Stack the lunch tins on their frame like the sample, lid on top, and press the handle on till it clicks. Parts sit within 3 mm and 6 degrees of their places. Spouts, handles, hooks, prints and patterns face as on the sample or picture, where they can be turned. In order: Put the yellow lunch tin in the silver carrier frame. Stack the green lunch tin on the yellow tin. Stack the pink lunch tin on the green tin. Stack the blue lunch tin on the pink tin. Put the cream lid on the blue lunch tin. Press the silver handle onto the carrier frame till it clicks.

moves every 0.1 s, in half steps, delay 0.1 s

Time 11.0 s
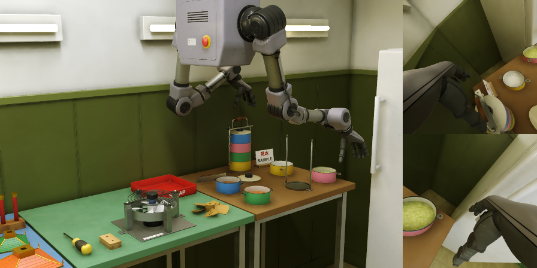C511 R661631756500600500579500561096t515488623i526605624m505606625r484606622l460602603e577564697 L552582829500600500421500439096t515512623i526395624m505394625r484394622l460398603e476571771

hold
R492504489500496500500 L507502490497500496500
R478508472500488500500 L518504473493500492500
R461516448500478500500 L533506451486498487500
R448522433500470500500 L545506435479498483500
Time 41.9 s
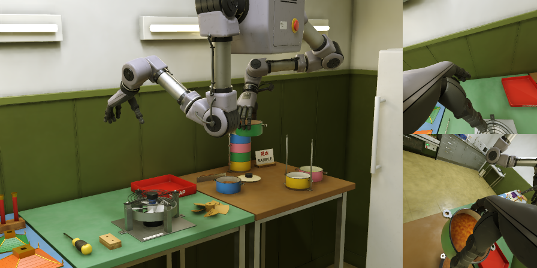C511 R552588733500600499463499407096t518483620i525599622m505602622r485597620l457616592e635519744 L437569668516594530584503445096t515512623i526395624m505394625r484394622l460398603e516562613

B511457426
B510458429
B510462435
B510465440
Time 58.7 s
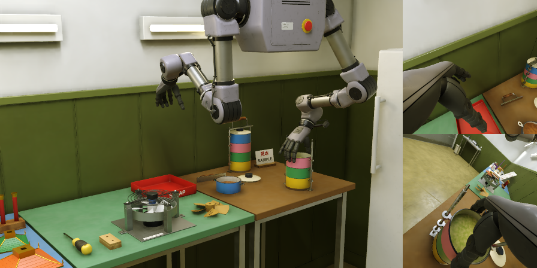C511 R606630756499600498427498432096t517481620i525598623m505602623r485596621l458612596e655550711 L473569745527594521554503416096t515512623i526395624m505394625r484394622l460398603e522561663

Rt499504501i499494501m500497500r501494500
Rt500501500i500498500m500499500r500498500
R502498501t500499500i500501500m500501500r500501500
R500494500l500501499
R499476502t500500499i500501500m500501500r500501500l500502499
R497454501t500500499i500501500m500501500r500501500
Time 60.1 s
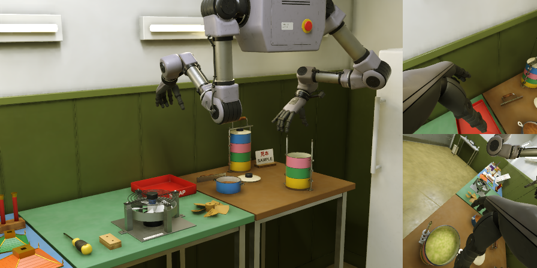C511 R601598758500600500425500433096t515465609i528620615m505621616r483619613l455623584e672537720 L473569746527594521554503416096t515512623i526395624m505394625r484394622l460398603e522562663

Rt500502501l500501499
Rt500503502l500500501
Rt500503502l500499502
Rt500503502l500498502
Rt500503503l500498502
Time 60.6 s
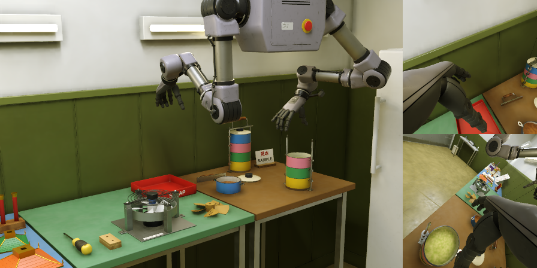C511 R601597758500600499425499434096t515467610i528621615m505621615r482621612l455623584e672537721 L473569745527594521554503416096t515512623i526395624m505394625r484394622l460398603e522562663

Rt500502503l500498502
Rt499502503l500500501
R499500502l500501500
Rl500499500
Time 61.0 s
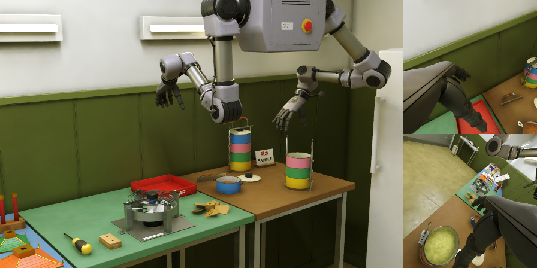C511 R601597758500600499425499433096t515470614i528621615m505621615r482621612l456619589e672537721 L473569745527594521554503416096t515512623i526395624m505394625r484394622l460398603e522562663

R500500500l500498502
Rt500501501l500498502 B501503504
B504513516
Rl500499501 B508527533
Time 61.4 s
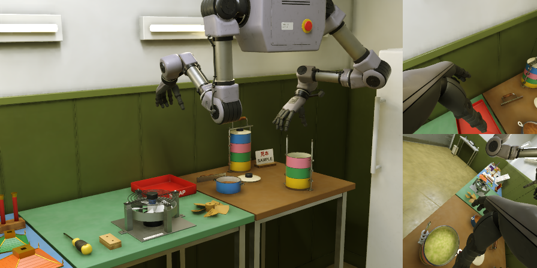C511 R600597758500600499426499433096t515471615i528621615m505621615r482621612l457616592e672537721 L473569745527594521554503416096t515512623i526395624m505394625r484394622l460398603e522562662

B511540549
B512548559
B513552565
B513551564
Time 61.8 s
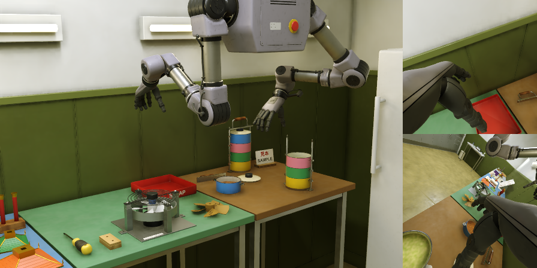C511 R574597757500600499435499424096t515472616i528621615m505621615r482621612l457615593e650537730 L449569726524594525565503424096t515512623i526395624m505394625r484394622l460398603e509562651

B512547560
B510538548
B507526533
B504512516
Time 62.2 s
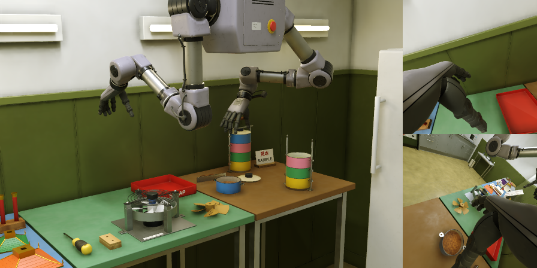C511 R539597749500600499450499413096t515473616i528621615m505621615r482621612l457615593e619537736 L422569697519594529578503437096t515512623i526395624m505394625r484394622l460398603e495562633

hold
hold
hold
hold
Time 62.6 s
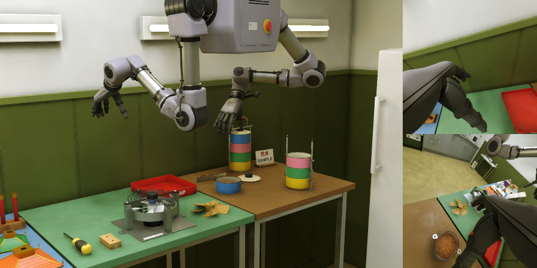C511 R535597748500600499453499412096t515473616i528621615m505621615r482621612l457615593e615537737 L419569692518594529580503440096t515512623i526395624m505394625r484394622l460398603e493562631

hold
R497520501
R496544500
R492564498
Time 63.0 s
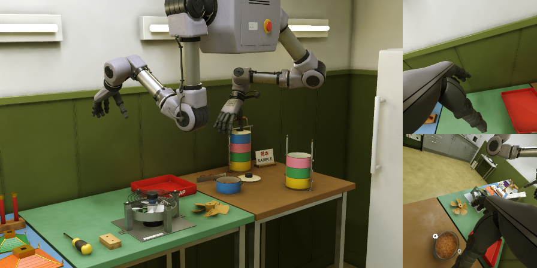C511 R535599748500600499453499412096t515473616i528621615m505621615r482621612l457615593e614539735 L419569693518594529580503440096t515512623i526395624m505394625r484394622l460398603e493561631

R492580498
R488592497
R488594497503502499500
R490594497
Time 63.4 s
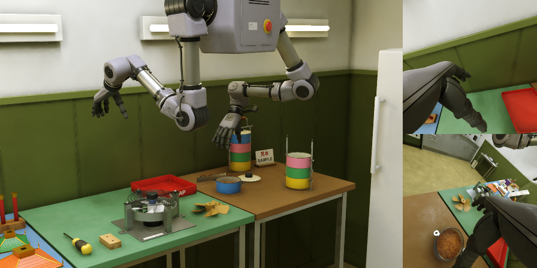C511 R532616748500600499452499412096t515473616i528621615m505621615r482621612l457615593e602550723 L419569692518594529580503440096t515512623i526395624m505394625r484394622l460398603e493562631

R490592497
R489590499
R491582500
R494564499
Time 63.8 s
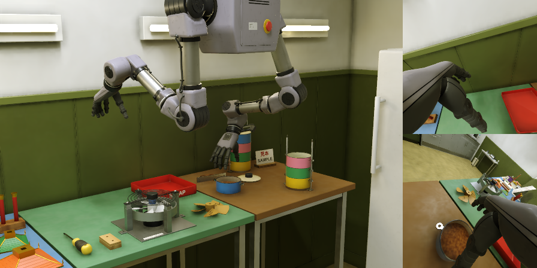C511 R530637747500600499452499412096t515473616i528621615m505621615r482621612l457615593e589556717 L419569692518594529580503440096t515512623i526395624m505394625r484394622l460398603e493562631

R496542500502502501500
R498522499
hold
hold
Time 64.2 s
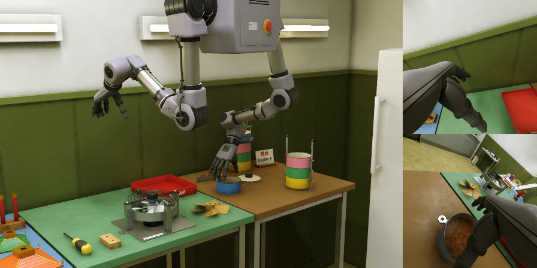C511 R529647747500600500451500413096t515473616i528621615m505621615r482621612l457615593e582558718 L419569692518594529580503440096t515512623i526395624m505394625r484394622l460398603e493562631

hold
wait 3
R502500501
hold
hold
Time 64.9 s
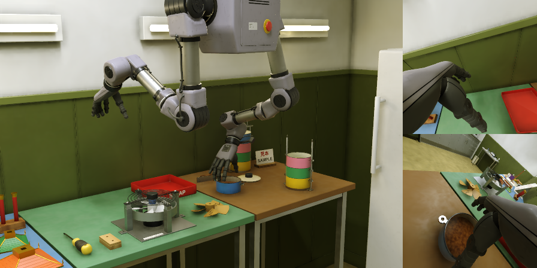C511 R529647747500600500451500413096t515473616i528621615m505621615r482621612l457615593e582558717 L419569692518594529580503440096t515512623i526395624m505394625r484394622l460398603e493562631

hold
R500516500
R500530500
R497532501
R497528501500498500500
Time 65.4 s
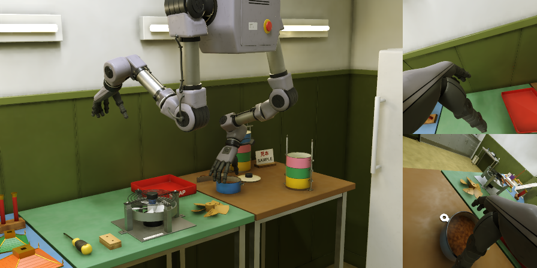C511 R529651747500600500451500413096t515473616i528621615m505621615r482621612l457615593e581559718 L419569692518594529580503440096t515512623i526395624m505394625r484394622l460398603e493562631

R500516500
hold
hold
hold
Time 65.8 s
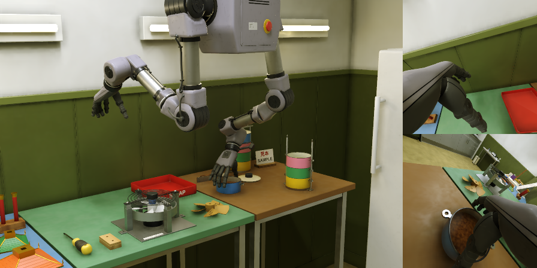C511 R529654747500600500452500412096t515473616i528621615m505621615r482621612l457615593e578559719 L419569692518594529580503440096t515512623i526395624m505394625r484394622l460398603e493562631

Ri500497503m500497504r500497503
Rt501506503i499494503m500494503r501492504
Rt502512506i499491504m500491503r501491504
Rt501510505i499491504m500490503r501491503
Rt501509503i499491503m500492502r501491503
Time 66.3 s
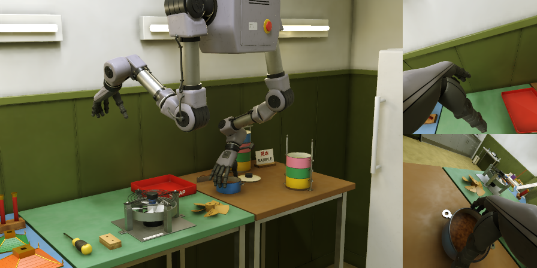C511 R529654747500600500452500412096t516480620i527613619m505614619r483613616l457615593e578559719 L419569692518594529580503440096t515512623i526395624m505394625r484394622l460398603e493562631

Rt501508502i499491503m500493502r501491503
Rt501505501i499490502m500493502r501490502
Ri499491502m500493502r501490502
Rt500502500i499490502m500493502r501491501
